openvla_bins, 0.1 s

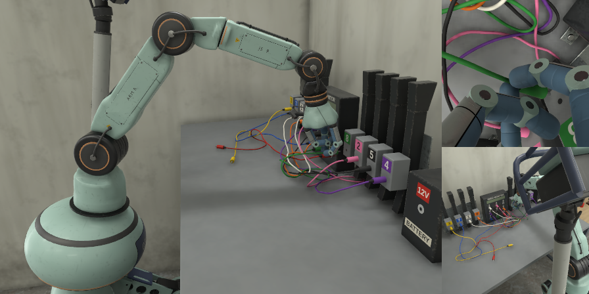R 293 19 964, 27 90 34, 96 -29 2, 14, tips 0 28 102, 8 -2 134, -8 -2 134. Base. Camera 447, -6 -94 -33

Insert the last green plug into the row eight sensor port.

130 127 128 129 126 127 30 128 128 128 128 128 128 128 128 128 128 128 128
